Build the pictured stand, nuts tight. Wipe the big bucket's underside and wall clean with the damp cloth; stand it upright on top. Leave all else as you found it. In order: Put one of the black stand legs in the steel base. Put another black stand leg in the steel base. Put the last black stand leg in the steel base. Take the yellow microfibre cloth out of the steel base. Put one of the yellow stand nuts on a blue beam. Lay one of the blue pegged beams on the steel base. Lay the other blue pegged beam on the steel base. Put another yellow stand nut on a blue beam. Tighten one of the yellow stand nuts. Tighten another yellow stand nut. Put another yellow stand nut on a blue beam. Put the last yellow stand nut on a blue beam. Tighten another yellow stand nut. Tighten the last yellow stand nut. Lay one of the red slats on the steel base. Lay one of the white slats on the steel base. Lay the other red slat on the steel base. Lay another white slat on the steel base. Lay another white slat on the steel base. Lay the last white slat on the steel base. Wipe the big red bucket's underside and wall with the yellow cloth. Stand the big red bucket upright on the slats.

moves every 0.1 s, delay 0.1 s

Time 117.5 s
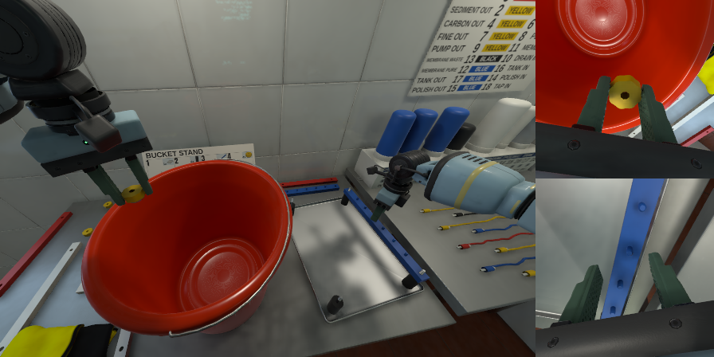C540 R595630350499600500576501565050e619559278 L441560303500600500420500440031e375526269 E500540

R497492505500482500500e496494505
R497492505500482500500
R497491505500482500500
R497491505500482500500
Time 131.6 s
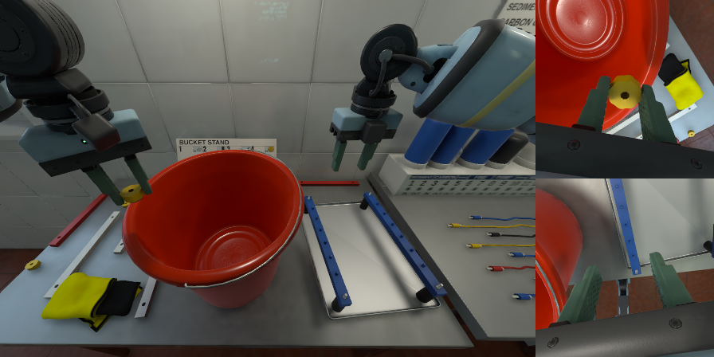C540 R545564333499600500600501508052e603529286 L441560303500600500420500440031e375526269 E500540

R500494501e497494500
Re499501501
hold
hold
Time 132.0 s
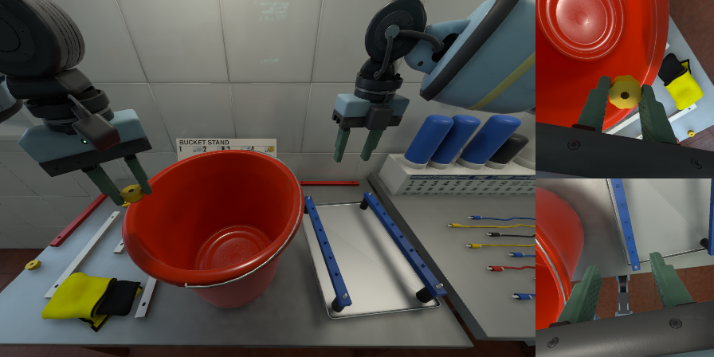C540 R545559333499600500600501508052e602525285 L441560303500600500420500440031e375526269 E500540

hold
B501502502
B501505505
B502509508
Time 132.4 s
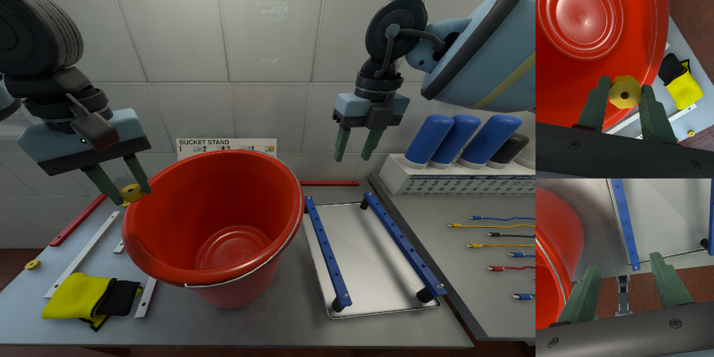C540 R545559333499600500600501508052e602524286 L440560303500600500420500440031e375526269 E500540

B503513512
B503516515
R499500500 B503519518
B504522521
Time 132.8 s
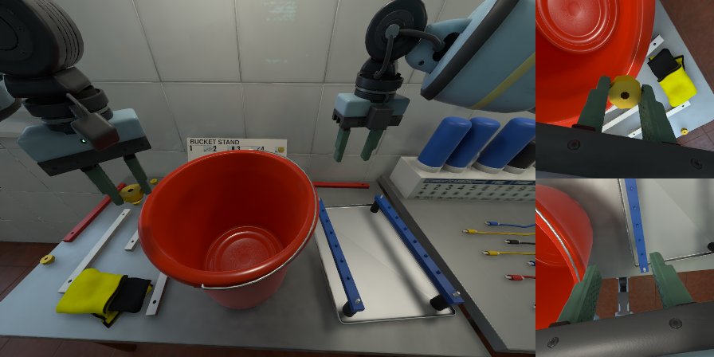C540 R545559333499600500600501508052e602524285 L441560303500600500420500440031e375526269 E500540

B505525524
B506527526
B506530528
B506532530
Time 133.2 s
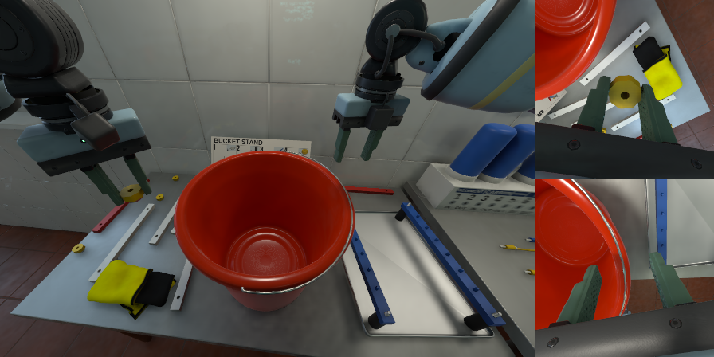C540 R545559333499600500600501508052e602524285 L441560303500600500420500440031e375526269 E500540

B506534532
B506536534
B507537535
B507538535
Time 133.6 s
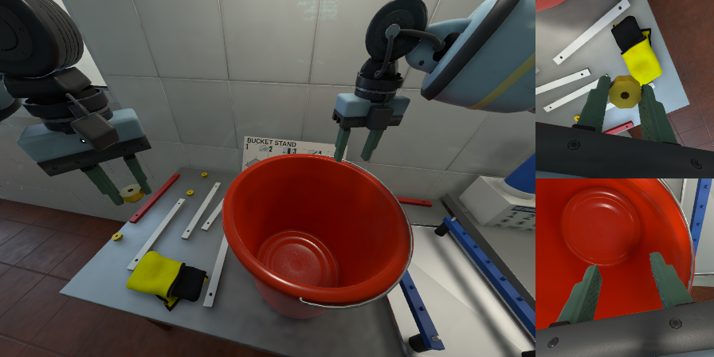C540 R545559333499600500600501508052e599524287 L440560303500600500420500440031e372526268 E500540

B507538536
B507538536
B507538536
B507538535
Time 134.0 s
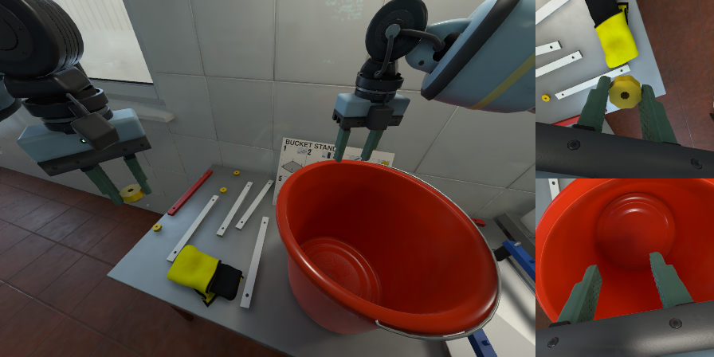C540 R545559333499600500600501508052e602524285 L441560303500600500420500440031e375526269 E500540

B506537535
B506535534
B506534532
B506532530
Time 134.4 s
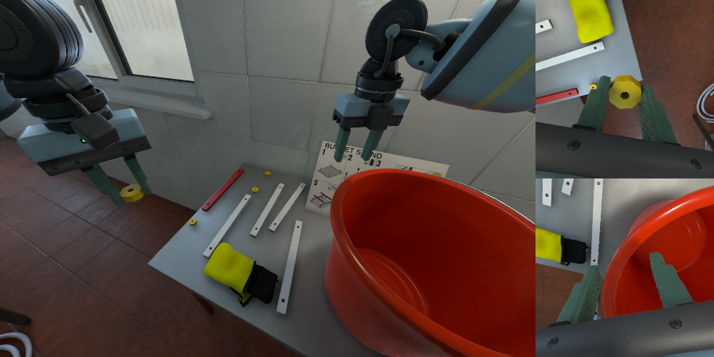C540 R545559333500600500600500508052e600524287 L441560303500600500420500440031e372526268 E500540

B506530529
B506528527
B505525523
B504522520
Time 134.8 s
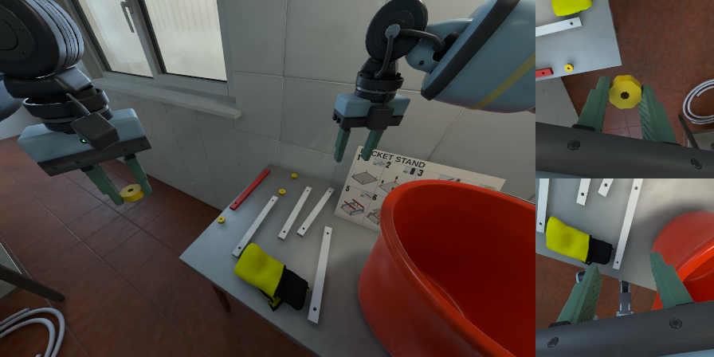C540 R545559333500600500600500508052e602524285 L441560303500600500420500440031e375526269 E500540

B503519518
B503515515
B503512512
B502509508
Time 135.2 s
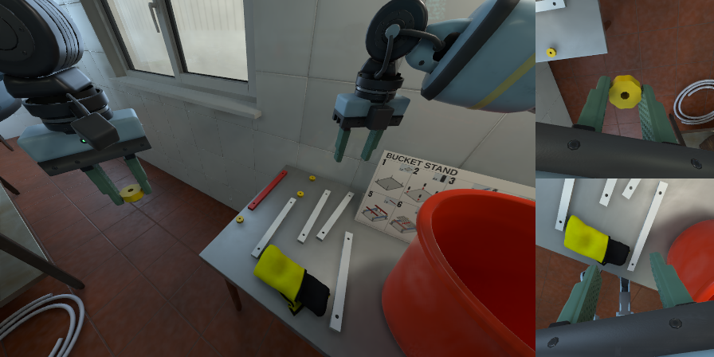C540 R545559333500600500600500508052e603524285 L441560303500600500420500440031e375526269 E500540

B501505505
B503502503
B512502508
B527504519
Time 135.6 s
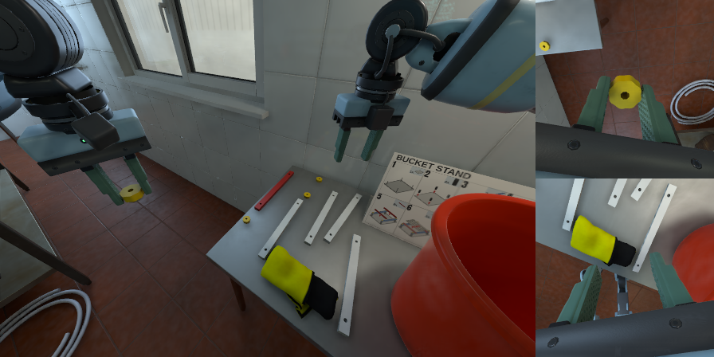C540 R545559333500600500600500508052e603525286 L441560303500600500420500440031e375526270 E500540

B540506528
B545507531
B539506526
B526504517
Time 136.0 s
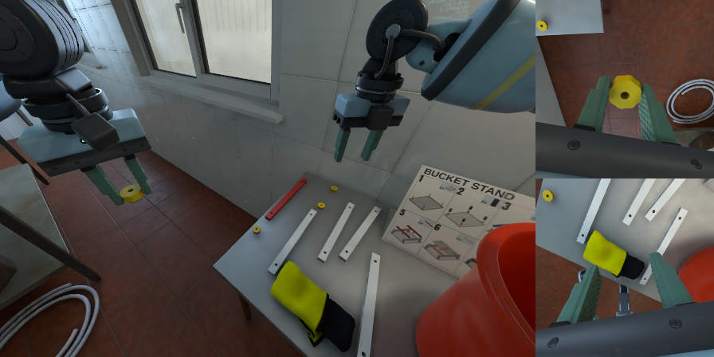C540 R545559332499600500600501508052e602524285 L441560302500600500420500440031e375526269 E500540

hold
hold
hold
hold
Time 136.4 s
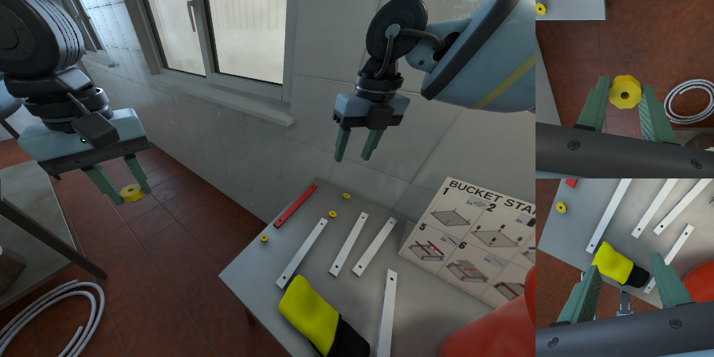C540 R545559332500600500600500508052e603524284 L441560302500600499420500440031e375526268 E500540

hold
hold
hold
hold
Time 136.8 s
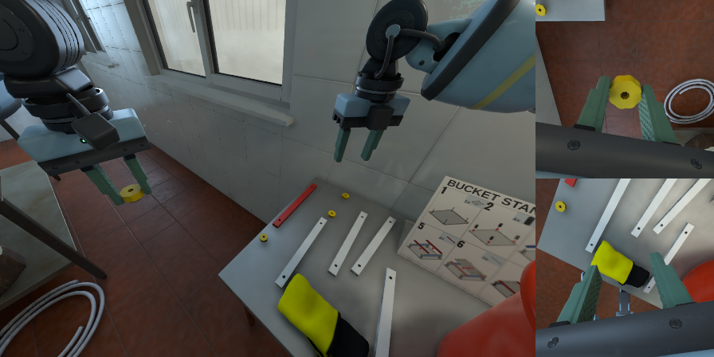C540 R545559333499600500600501508052e602524285 L441560302500600500420500440031e375526269 E500540

hold
hold
R490516502
R481532504
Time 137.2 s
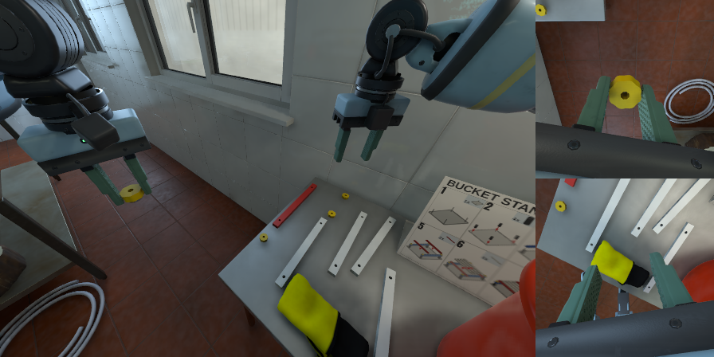C540 R545559333499600500600501508052e602524285 L441560303500600500420500440031e375526269 E500540

R476540505
R474542505
R473545505500499500500
R472545506
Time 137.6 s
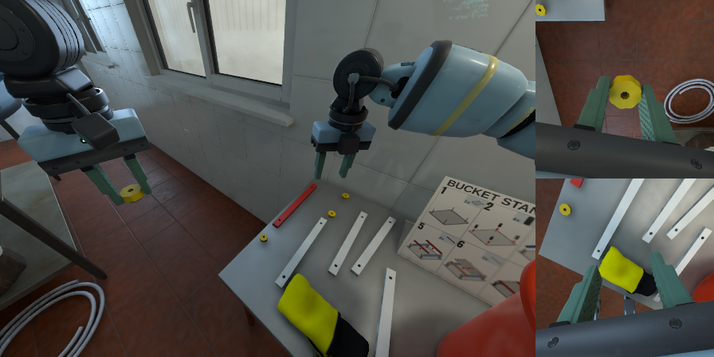C540 R536573334500600500600500508052e597531290 L441560303500600500420500440031e375526269 E500540

R473544506
R473544505
R473544505e477518510
R473544505501499500500
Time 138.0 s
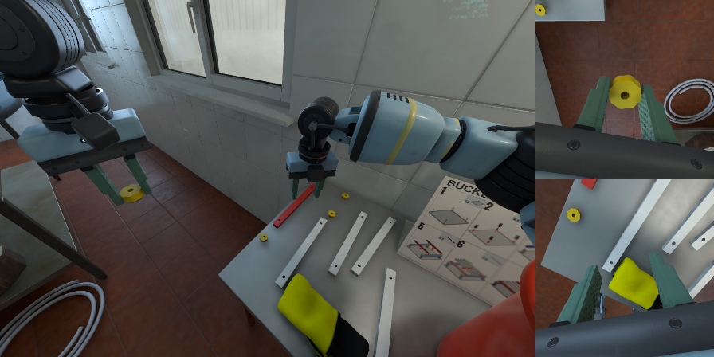C540 R523595337500600500600500509052e588541296 L441560303500600500420500440031e375526269 E500540

R473544505
R472544506
R473545506
R473544506
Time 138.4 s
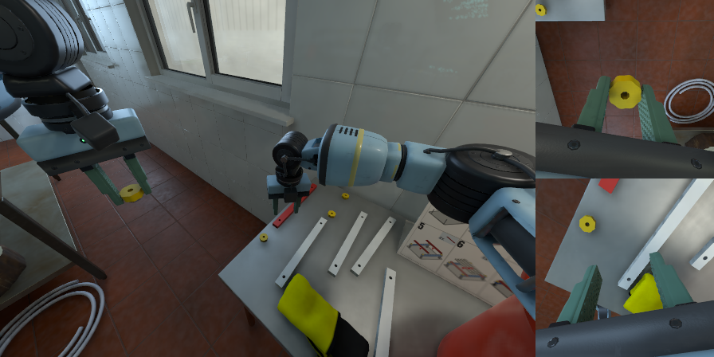C540 R511615340500600500600500510052e576550300 L441560303500600500420500440031e375526269 E500540

R473544505500499501500
R473543505
R477537505
R483527504
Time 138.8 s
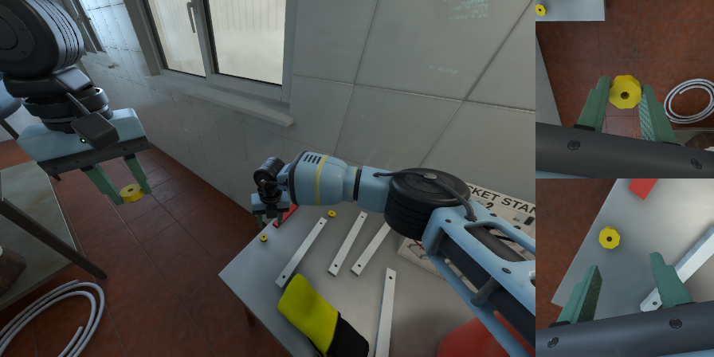C540 R500632342500600499599500511052e561562300 L441560303500600500420500440031e375526269 E500540

R491515502
R497505501501500500500
R500500500
hold
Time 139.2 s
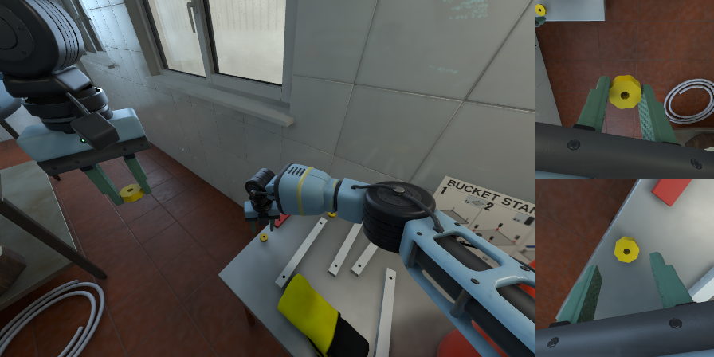C540 R494642343500600500599500511052e554567299 L441560302500600500420500440031e375526269 E500540

hold
R501514501
R502529500
R502533499
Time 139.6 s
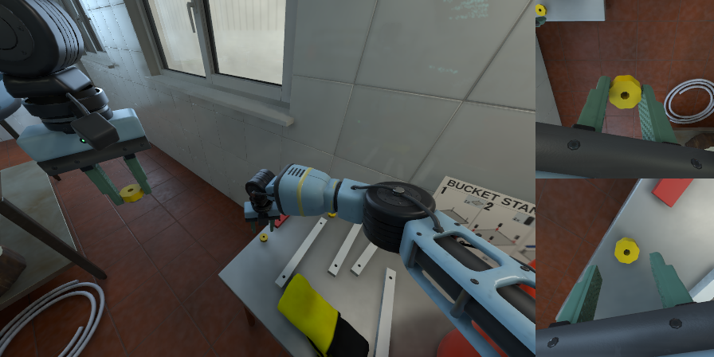C540 R494644343500600500599500511052e554568299 L441560303500600500420500440031e375526269 E500540

R501529500
R500518500
hold
hold
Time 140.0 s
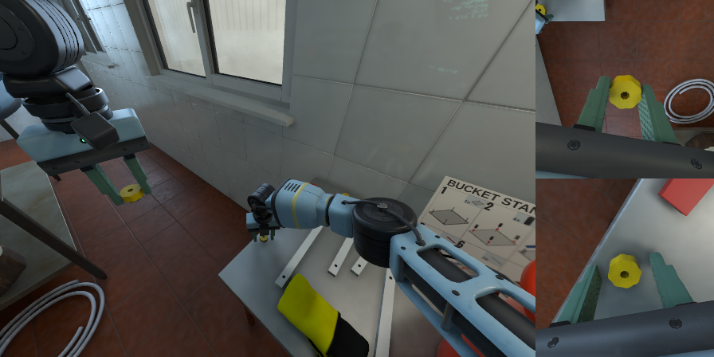C540 R494656343500600500599500511052e550575296 L441560302500600500420500440031e375526269 E500540

R501500500500500500469
hold
R500500500
hold
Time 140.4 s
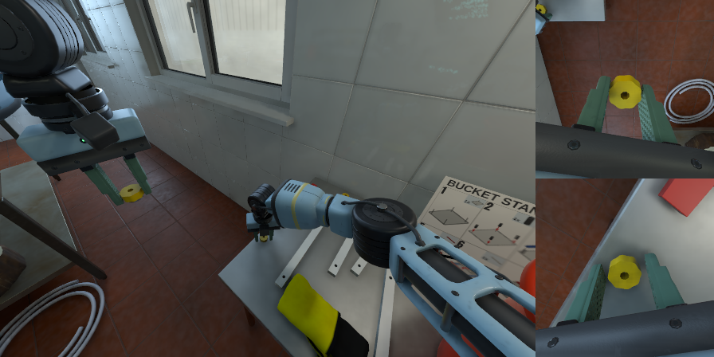C540 R495656343500600500599500511035e550575297 L441560303500600500420500440031e375526269 E500540

hold
hold
R501497500
R504482499
R510466498
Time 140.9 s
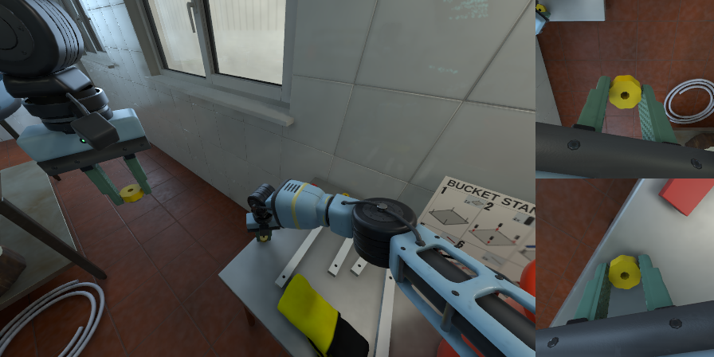C540 R495656343500600500599500511030e551575297 L441560302500600500420500440031e375526269 E500540

R519459495
R528459492
R532458492
R532459492e539471499
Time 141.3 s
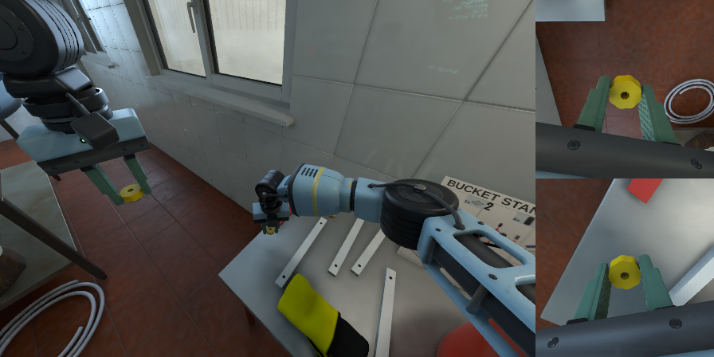C540 R503639341500600501599500511030e565565300 L441560303500600500420500440031e375526269 E500540

R532459492
R532458492
R532459492
R532459492
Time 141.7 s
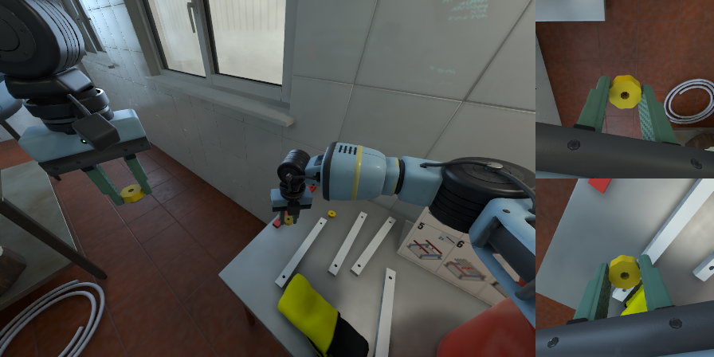C540 R515624338499600501599501511030e582553298 L441560303500600500420500440031e375526269 E500540

R532459492
R532458492
R532459492
R532459492
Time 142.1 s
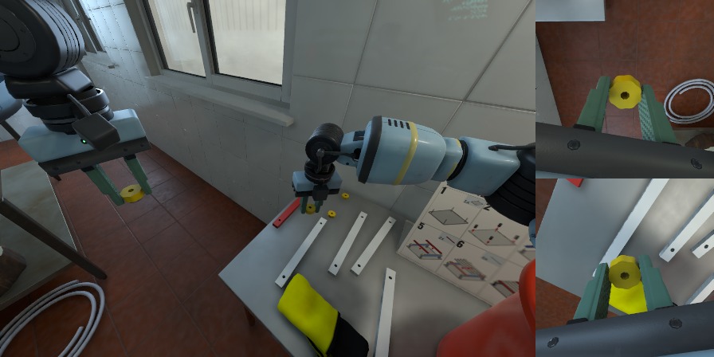C540 R530603334499600501599501511030e596544293 L441560303500600500420500440031e375526269 E500540

R532459492
R532458493
R532458493e519481483
R531459492e518481482
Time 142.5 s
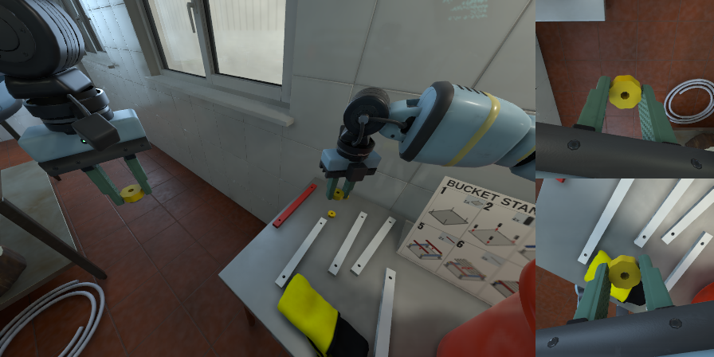C540 R545585331499600501599501511030e607536286 L441560303500600500420500440031e375526269 E500540

R531459492
R530460493
R527466494
R521474495
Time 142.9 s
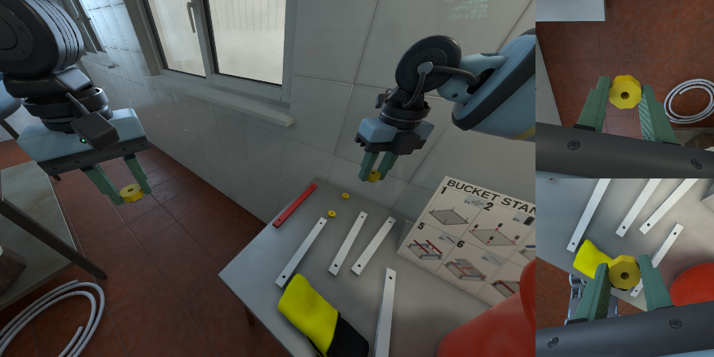C540 R558566327499600501599501511030e615529278 L441560303500600500420500440031e375526269 E500540

R511486497
hold
hold
R500500501
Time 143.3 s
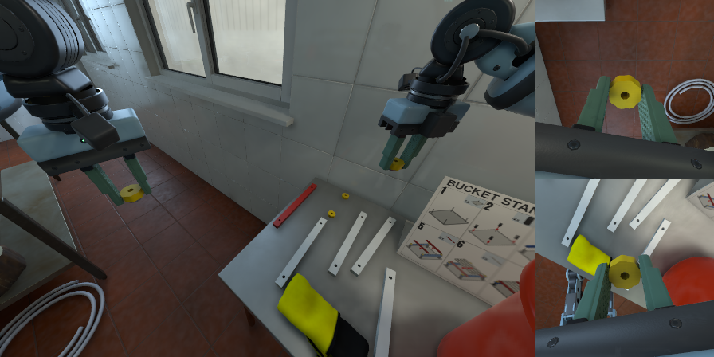C540 R564559325499600500599501511030e617527275 L441560303500600500420500440031e375526269 E500540

hold
R500500500 B496498496
B488495490
B480491484
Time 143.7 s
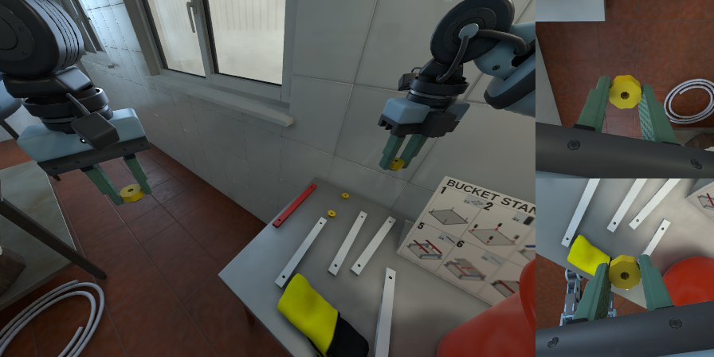C540 R564559326499600500599501511030e618527274 L441560303500600500420500440031e375526269 E500540

B472488478
B465484471
B458482465
B452480460
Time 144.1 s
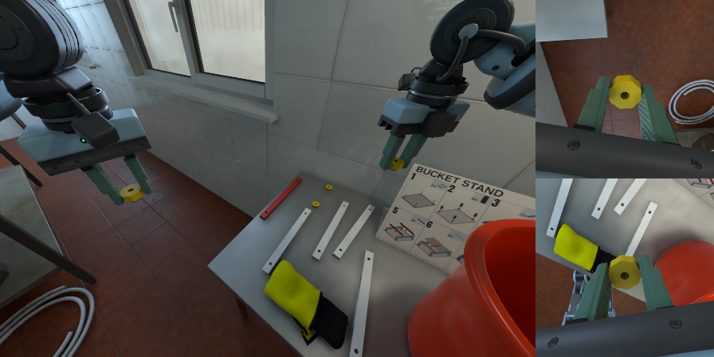C540 R564559326499600500599501511030e618527274 L441560302500600500420500440031e375526269 E500540

B448478456
B443476452
B440475450
B438475449
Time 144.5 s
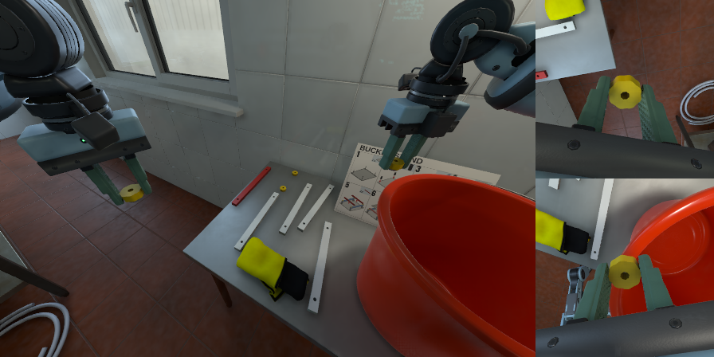C540 R564559326499600500599501511030e618527274 L441560302500600499420499440031e375526269 E500540

B437474448
B437474447
B438475449
B440476450
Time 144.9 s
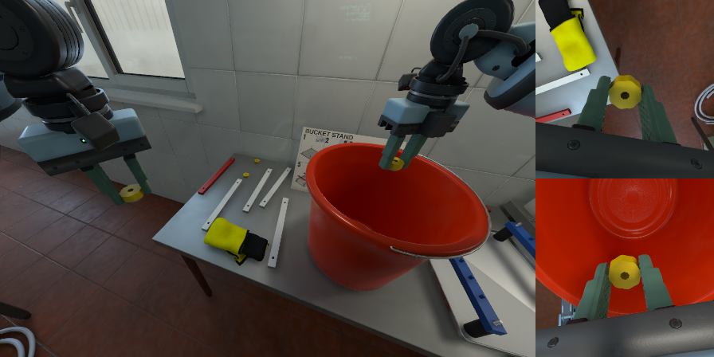C540 R564559326499600500599501511030e617527275 L441560303500600500420499440031e375526269 E500540

B444477453
B448478456
B453480461
B459482466
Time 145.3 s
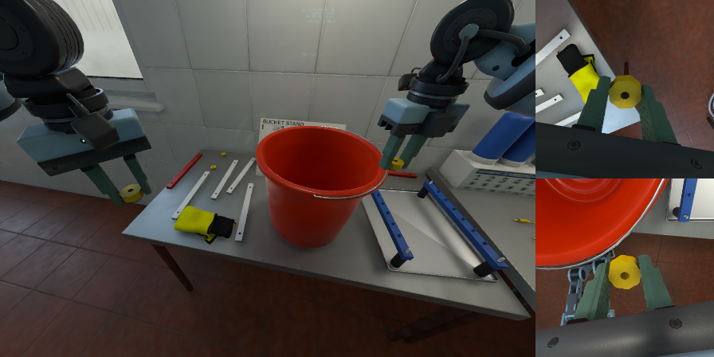C540 R564559326499600500599501511030e620527270 L440560303500600500420499440031e377526269 E500540

B466485471
B473488477
B481491484
B489495491
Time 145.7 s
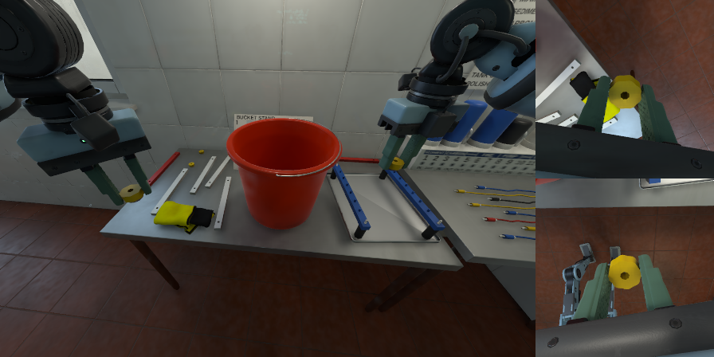C540 R564559326499600501599501511030e617527275 L440560303499600500420500440031e375526270 E500540

B497498496
B504497495
B511493490
B518488484
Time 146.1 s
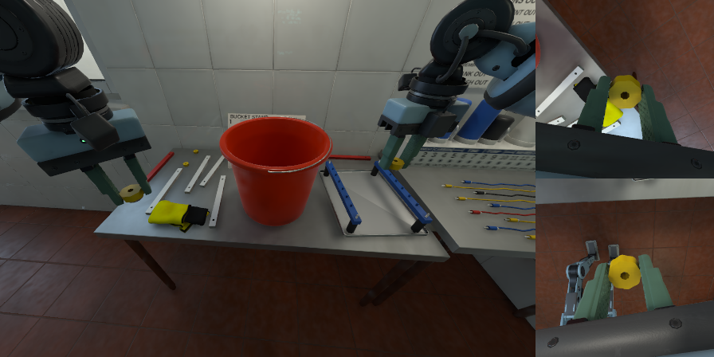C540 R564559326500600500599500511030e618527275 L441560303500600500420500440031e375526270 E500540

B525482478
B531478472
B537475467
B541471463
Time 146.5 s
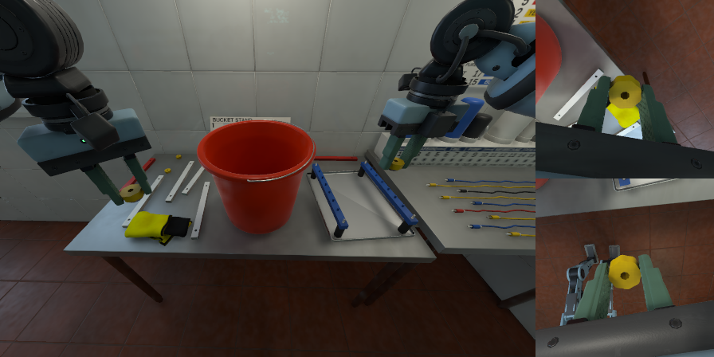C540 R564559326499600500599500511030e618527275 L441560303500600500420500440031e375526270 E500540

B545468459
B549465456
B553463453
B555461451
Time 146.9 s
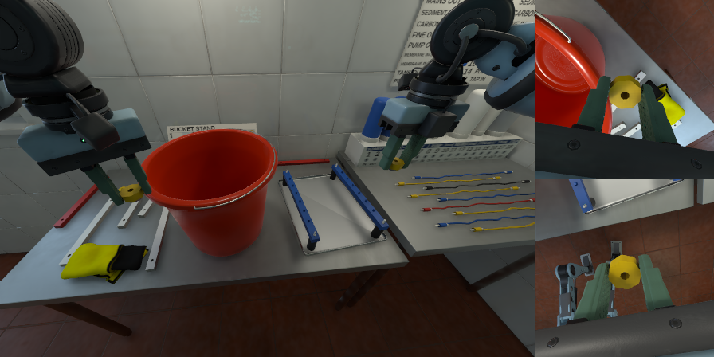C540 R564559326499600500599500511030e618527275 L441560303500600500420500440031e375526270 E500540

B554461451
B555460450
B554461451
B553462452
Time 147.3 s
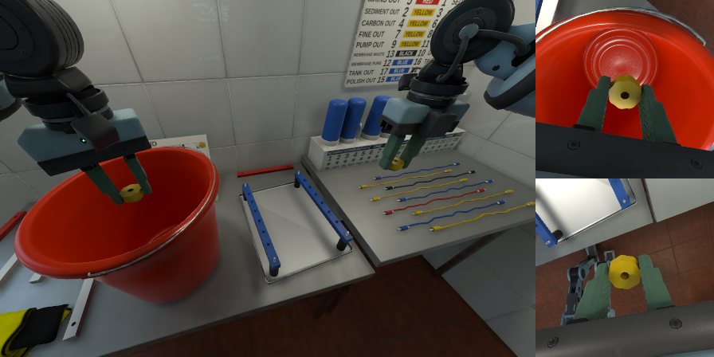C540 R564559326499600500599501511030e618527274 L441560303500600500420500440031e375526269 E500540

B551464453
B548467457
B545469460
B540472464
